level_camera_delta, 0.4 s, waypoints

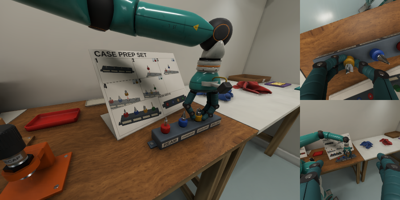R 298 -194 -126, -19 35 92, 98 3 19, 126, tips 0 -75 146, 12 74 147, -12 74 147. L 166 180 300, 0 100 0, -99 0 -11, 16, tips 0 17 145, 12 -15 146, -12 -17 146. Head 41 22. Camera 236, 0 38 92, 100 0 0

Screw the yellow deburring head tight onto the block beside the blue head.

R500500500500500500500 L501498499500443500507t500504500i500496500m500496500 E497499
